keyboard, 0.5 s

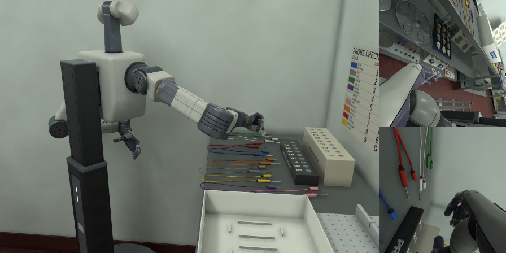R 350 484 1414, 88 47 -3, 8 -8 99, 25, tips 16 18 107, 17 72 107, 6 44 74, -10 40 66, -21 39 60. L -299 576 1449, -24 4 -97, -87 -46 20, 96, tips 15 12 123, 21 -106 124, 4 -106 125, -13 -107 122, -28 -104 102. Base. Camera 591, 0 31 95, 100 -1 0

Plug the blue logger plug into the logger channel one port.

R> a2 f37 s1 k5 q19 j5 x14 thumb 0 4 0 index 1 -5 -2 middle 0 0 -2 ring 1 0 -2 little -1 0 -2
